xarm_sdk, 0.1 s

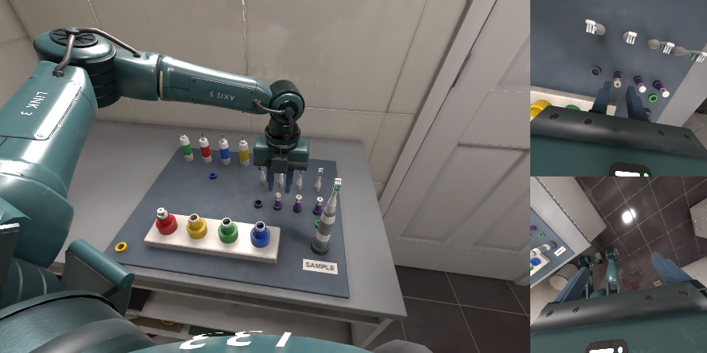R 395 -272 341, 0 0 -100, 0 -100 0, 110. L 477 206 85, 0 0 -100, 34 -94 0, 28. Base. Head 29 42. Camera 103 40 485, 65 36 -67, 48 -88 0
right.set_servo_cartesian([395.0, -271.6, 340.7, 180.0, 0.0, 0.0])
right.set_gripper_position(850)
left.set_servo_cartesian([476.9, 205.9, 85.3, -179.9, 0.0, 20.1])
left.set_gripper_position(219)
base.move(0.0, 0.0, 0.0)
head.move(28.7, 42.2)

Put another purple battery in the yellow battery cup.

right.set_servo_cartesian([394.8, -271.3, 341.0, 180.0, 0.0, 0.0])
left.set_servo_cartesian([476.6, 206.6, 81.9, -180.1, -0.2, 20.1])
base.move(-0.2, 0.2, 0.0)
head.move(28.5, 42.1)
